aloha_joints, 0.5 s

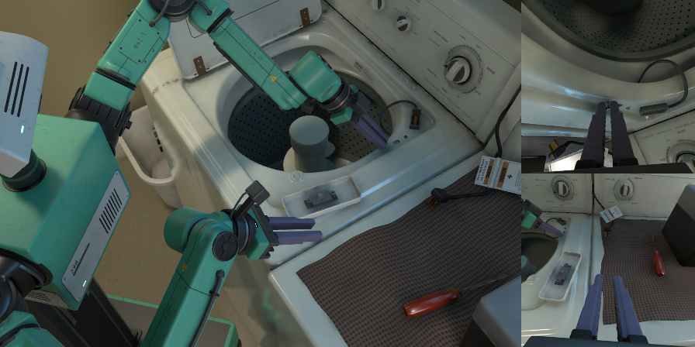R joints 79 32 -64 111 -125 68 38, 487 80 125, 64 51 -58, 62 -78 0, 15. L joints -28 126 -2 109 73 -19 51, 568 395 5, 62 3 -78, 3 100 7, 7. Torso joints 706. Camera 614 -422 979, -22 56 -80, 96 25 -9
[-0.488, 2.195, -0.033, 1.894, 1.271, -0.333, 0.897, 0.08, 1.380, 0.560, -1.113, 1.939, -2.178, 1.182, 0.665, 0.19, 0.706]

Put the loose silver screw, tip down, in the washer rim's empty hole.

[-0.624, 2.170, 0.237, 1.751, 1.690, -0.577, 0.468, 0.05, 1.382, 0.559, -1.113, 1.940, -2.179, 1.184, 0.667, 0.19, 0.706]
